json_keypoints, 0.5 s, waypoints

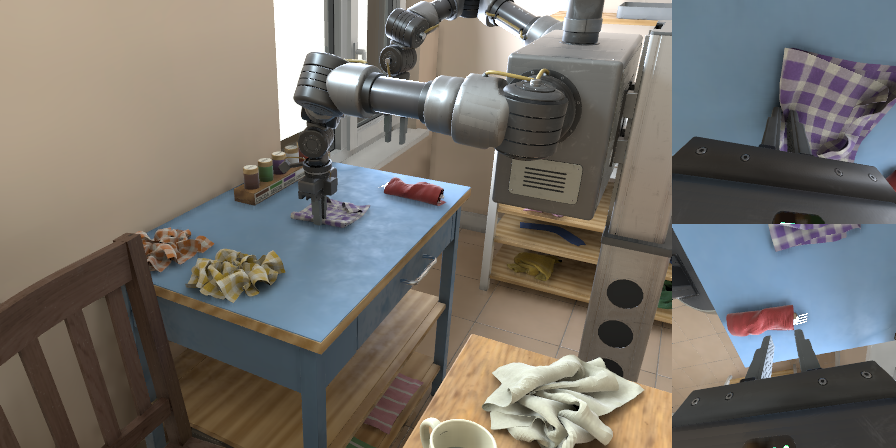R 501 -209 923, 0 0 -100, 100 1 0, 30. L 583 50 774, 1 -5 -100, 0 -100 5, 10. Base. Camera -118 1179 1385, 45 -78 -43, -87 -50 -1
{"right": {"points": [500.8, -208.7, 1043.4, 476.1, -209.2, 923.3, 526.1, -208.9, 923.4]}, "left": {"points": [582.0, 56.2, 893.8, 582.7, 34.8, 774.7, 582.7, 64.9, 773.1]}, "base": [0.0, 0.0, 0.000]}

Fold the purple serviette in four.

{"right": {"points": [501.6, -209.2, 1042.8, 476.8, -209.6, 922.8, 526.8, -209.3, 922.9]}, "left": {"points": [582.7, 53.4, 892.5, 582.4, 33.0, 773.5, 582.4, 60.0, 771.9]}, "base": [0.1, 0.0, 0.000]}
